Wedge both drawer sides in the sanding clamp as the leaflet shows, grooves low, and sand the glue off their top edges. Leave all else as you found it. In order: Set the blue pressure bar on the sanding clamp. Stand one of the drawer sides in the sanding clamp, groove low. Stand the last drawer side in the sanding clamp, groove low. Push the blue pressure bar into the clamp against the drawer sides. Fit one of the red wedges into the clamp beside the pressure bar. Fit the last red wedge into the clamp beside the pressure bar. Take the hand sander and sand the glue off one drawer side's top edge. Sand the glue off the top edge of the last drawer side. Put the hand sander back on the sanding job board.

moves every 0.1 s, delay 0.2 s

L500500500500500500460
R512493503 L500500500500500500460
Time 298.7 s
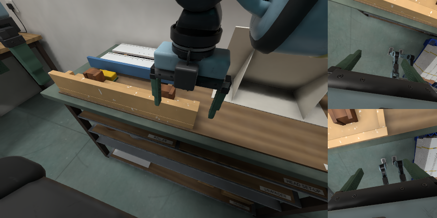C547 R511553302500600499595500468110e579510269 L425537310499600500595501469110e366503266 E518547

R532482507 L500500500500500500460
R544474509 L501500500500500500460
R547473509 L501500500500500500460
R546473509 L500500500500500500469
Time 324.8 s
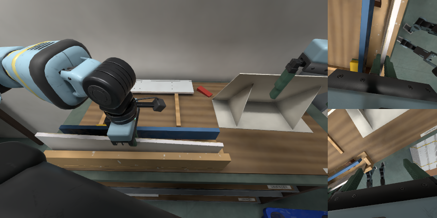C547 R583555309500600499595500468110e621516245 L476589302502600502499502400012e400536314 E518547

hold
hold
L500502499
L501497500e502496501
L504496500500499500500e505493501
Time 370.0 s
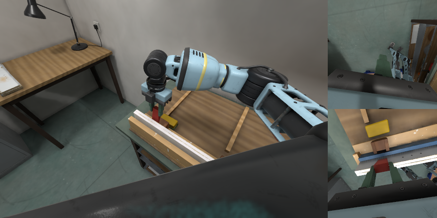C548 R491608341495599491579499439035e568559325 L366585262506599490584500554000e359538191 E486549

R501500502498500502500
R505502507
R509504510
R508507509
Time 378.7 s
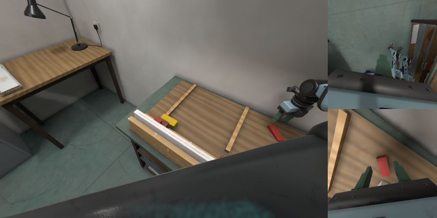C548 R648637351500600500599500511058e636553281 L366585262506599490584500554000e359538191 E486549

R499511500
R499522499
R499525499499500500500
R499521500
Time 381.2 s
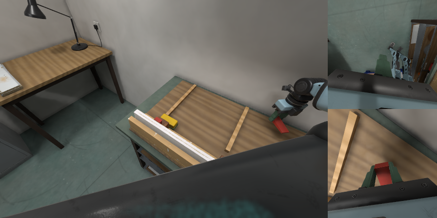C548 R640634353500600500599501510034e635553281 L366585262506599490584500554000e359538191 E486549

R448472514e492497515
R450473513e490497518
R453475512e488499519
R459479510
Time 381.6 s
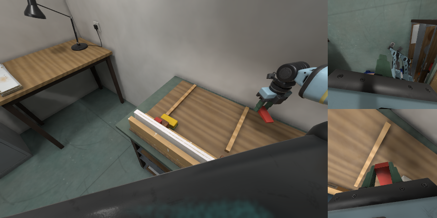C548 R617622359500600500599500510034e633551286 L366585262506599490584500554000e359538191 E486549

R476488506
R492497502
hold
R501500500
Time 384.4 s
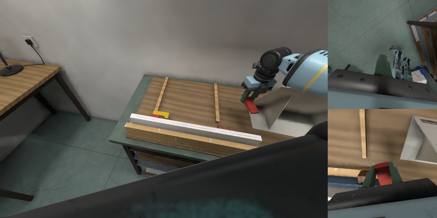C548 R600613363499600499599501510034e629551293 L366585263506599490584500554000e359538191 E486549

hold
hold
hold
hold
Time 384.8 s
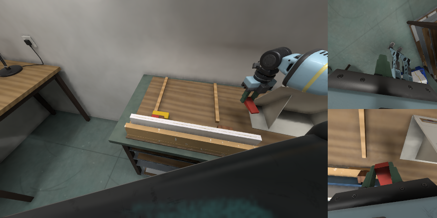C548 R600613363499600499599501510034e628551293 L366585263506599490584500554000e358538191 E486549

hold
hold
R483496490507507499500
R465491480513513498500
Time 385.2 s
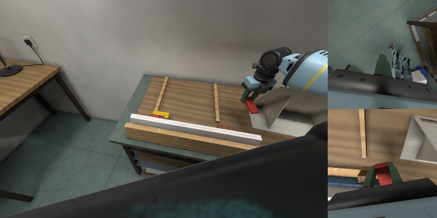C548 R600613363499600499599501510034e628551293 L366585263506599490584500554000e359538191 E486549

R458489475516515498500
R460490476516515500500
R466495480513513501500
R474502484510510501500
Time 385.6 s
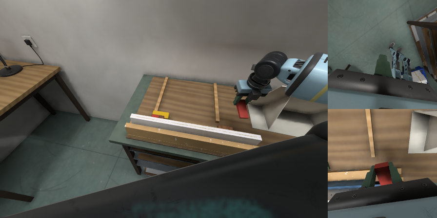C548 R586610355504598519600498492034e632550287 L366585263506599490584500554000e359538192 E486549

R484514489505505501500
R494525494
R499529496
R500527497
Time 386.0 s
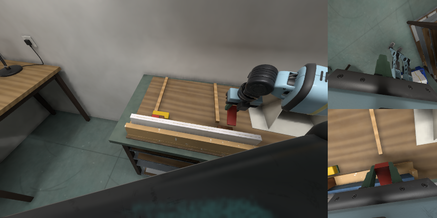C548 R576613349506595530598500480034e633551286 L366585263506599490584500554000e359538192 E486549

R500517498
hold
hold
hold
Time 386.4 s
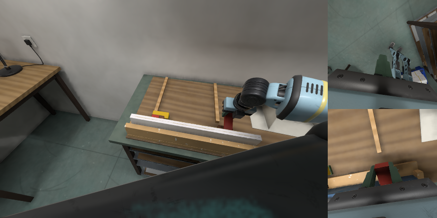C548 R576622348506595530598500480034e633554286 L366585263506599490584500554000e359538191 E486549

R499497493498501500500
R499493486497501500500
R499490486495500500500
R499490488494500501500
R498490489492500502500
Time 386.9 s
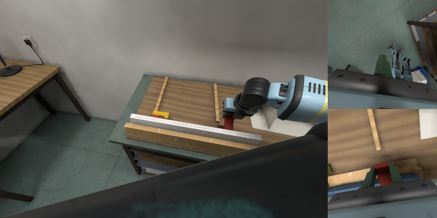C548 R576621345506596527598500479034e633553285 L366585263506599490584500554000e359538191 E486549

R498489487490500502500
R497488486489500502500
R497489486489500502500
R497490487490500502500
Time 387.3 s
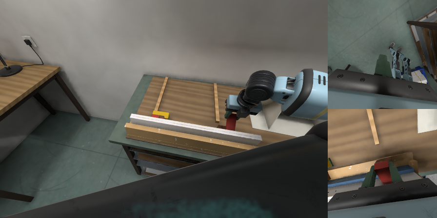C548 R575616340504598517598500479035e634551285 L366585263506599490584500554000e359538191 E486549

R497490486490500502500
R497491485489500502500
R497493484489500502500
R497495485490500502500
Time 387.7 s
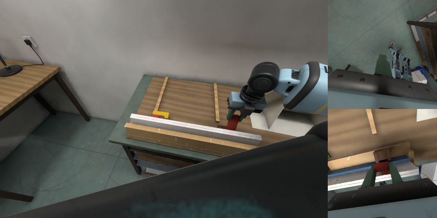C548 R574611334501600502598500479035e633551285 L366585263506599490584500554000e359538191 E486549

R497496486491500502500
R497497489493500501500e500496501
R498498493495500501500
R500500500
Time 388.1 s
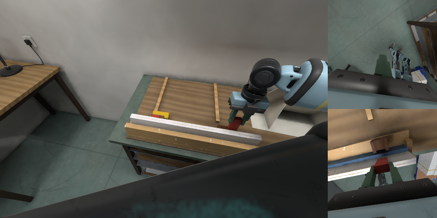C548 R573608328498599487598499479035e633550286 L366585263506599490584500554000e359538191 E486549

R502502505
R503503511
R502504513
R502508510
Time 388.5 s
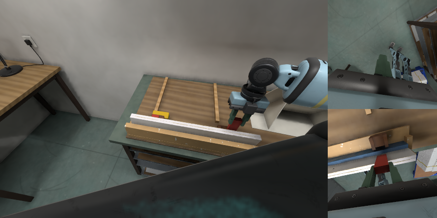C548 R572609328497598483598499479034e632550287 L366586263506599490584500554000e359538192 E486549

R502510506
R501507502
R500502500501500500500
hold
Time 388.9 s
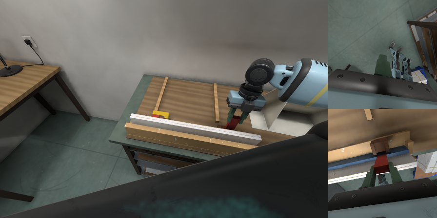C548 R573612332497598483598499479034e631551289 L366586263506599490584500554000e358538192 E486549

hold
R499502499502500500500
R499504498503500499500
R499505497504500499500
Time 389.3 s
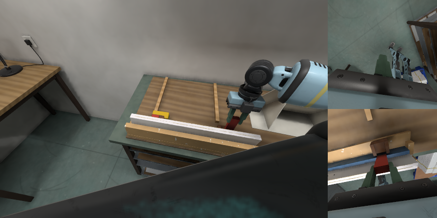C548 R573612332497599483598499479034e631551289 L366586263506599490584500554000e358538192 E486549

R499505497504500499500
R499506498
R500507499
R499505498
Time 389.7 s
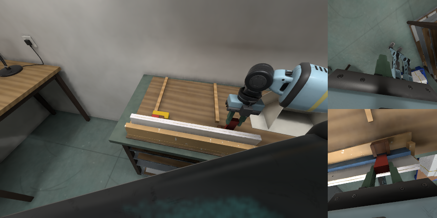C548 R573614331498599489598499479034e632551288 L366586263506599490584500554000e358538192 E486549

R499503496
R499503497
R500505499
R500508500
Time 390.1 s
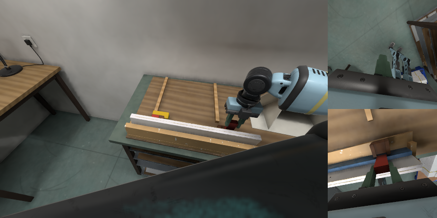C548 R572617330499599489598499479034e632552287 L366586263506599490584500554000e358538192 E486549

R500510500
R500507500
hold
hold
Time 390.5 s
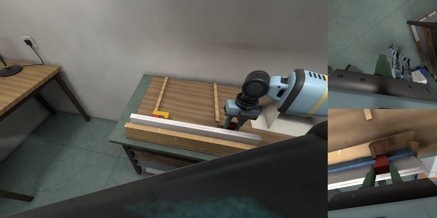C548 R572620329499599489598499479034e632553287 L366586263506599490584500554000e358538192 E486549

hold
R500503500500500500490
R500507500500500500490
R500510500500500500490
R500510500
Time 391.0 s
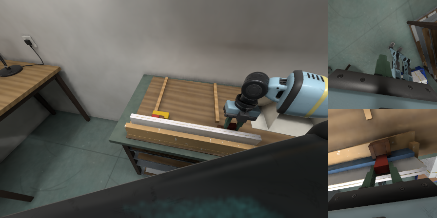C548 R573621329499599489598499479034e632553288 L366586263506599490584500554000e359538192 E486549

R500510500
R500511499
R500512499501500500500
R500511499
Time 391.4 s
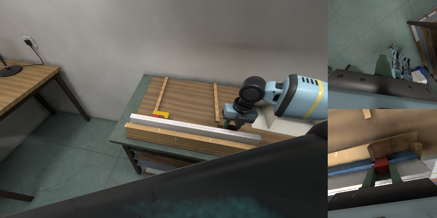C548 R573626330499599489598499479034e631554288 L366586263506599490584500554000e358538192 E486549

R500510499
R500511499
R500511499
R500512499
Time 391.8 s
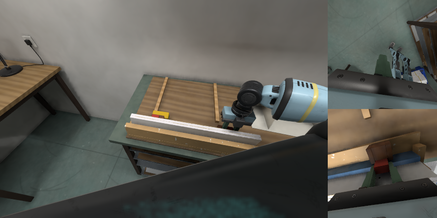C548 R573630330499599490598499479034e631556288 L366586263506599490584500554000e359538192 E486549

R500512498
hold
hold
R500510498
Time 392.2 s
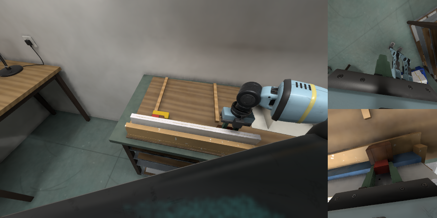C548 R573630330499600491598499479034e631556289 L366586263506599490584500554000e359538192 E486549

R500509499
R500504499
R500499500500500500500
R500498500
hold
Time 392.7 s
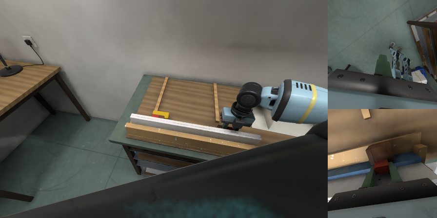C548 R573630330499600491598499479034e631556288 L366586263506599490584500554000e359538192 E486549

hold
hold
R500499500500500500524
hold
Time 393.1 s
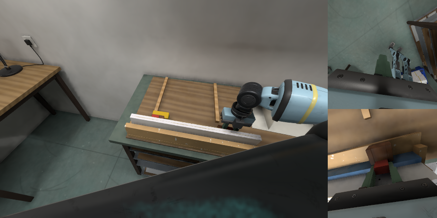C548 R573630329499600491598499479034e631556288 L366585263506599490584500554000e359538192 E486549

hold
hold
R500497500
R500483500
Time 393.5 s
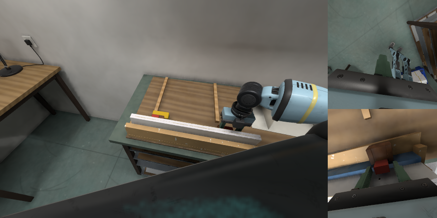C548 R573630330499600491598499479058e631556288 L366586263506599490584500554000e359538192 E486549

R500467500
R500458500
R496458502500497500500
R479476510500488501500e488498519
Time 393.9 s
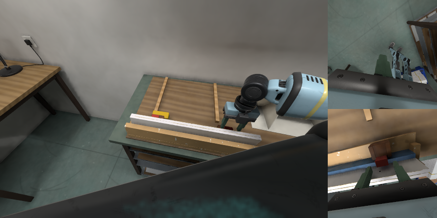C548 R573620330499600492598499479058e632554287 L366586263506599490584500554000e359538192 E486549

R461496520500479501500
R452506528501473501500
R448507530502471502500
R448505531502470502500
